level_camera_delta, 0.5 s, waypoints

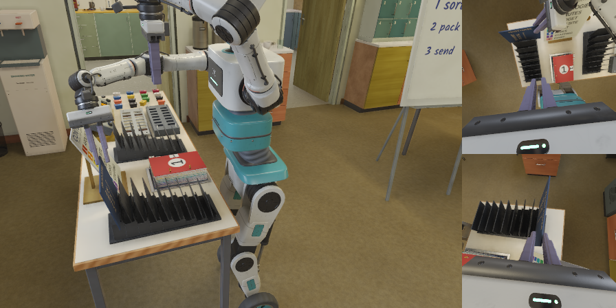R -399 526 886, 26 86 -43, -93 11 -35, 18. L -215 273 939, 0 100 -1, -35 0 94, 14. Base. Camera 1540, 1 49 87, 100 -3 0

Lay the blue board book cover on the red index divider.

R509508504500500500500 L500500500500500500500 B500500500
